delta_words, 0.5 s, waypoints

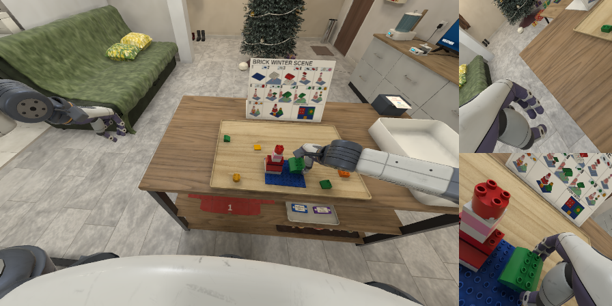R 293 511 354, 0 100 1, 11 -1 99, 57, tips 14 11 124, 24 83 125, 6 83 124, -10 42 56, -22 42 50. L -390 376 380, 0 100 1, -26 1 -97, 16, tips 15 -31 124, 24 -62 126, 6 -62 125, -10 -40 66, -22 -39 60. Base. Head 5 51. Camera 1367, 0 78 63, 100 0 0

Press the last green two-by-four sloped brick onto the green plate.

R right 1 down 9 tipnear 1 ccw 1 close 15t505546486i498477496m500478495r500500500l500500501 L right 1 down 1 away 1 tipaway 0 close 1t500500500i500500500m500499501r500500500l500499500 B500500500 E501500
